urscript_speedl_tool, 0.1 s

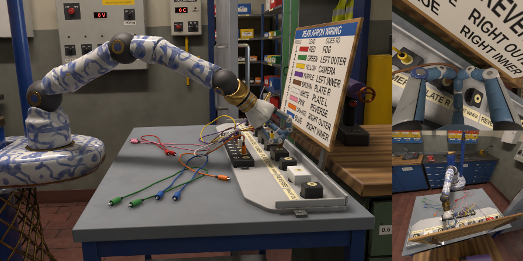R 261 272 1075, 73 67 11, 14 0 -99, 3, tips 0 -12 133, 6 3 133, -8 6 132. Base. Camera 1203, -1 22 97, 100 3 0

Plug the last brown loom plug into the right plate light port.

speedl(in_tool([-0.024, 0.001, -0.031, -0.02, -0.24, -0.01]), a=5)
rq_move(255)
set_thumb([0.000, 0.000, 0.000])
set_index([0.000, 0.000, 0.000])
set_middle([0.000, 0.000, 0.000])
set_base([0.000, 0.000, 0.00])
